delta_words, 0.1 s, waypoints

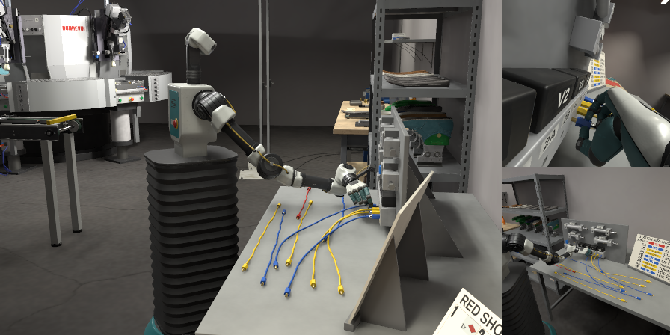R 436 592 1872, 35 75 -56, -17 -53 -83, 3, tips 19 33 107, 19 58 108, 6 45 63, -10 43 56, -22 42 51. Base. Camera 651, 0 22 97, 100 1 0

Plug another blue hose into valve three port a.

R right 1 tipaway 0 close 3t501504498i501496499m500500500r500500500l501499500 B500500500
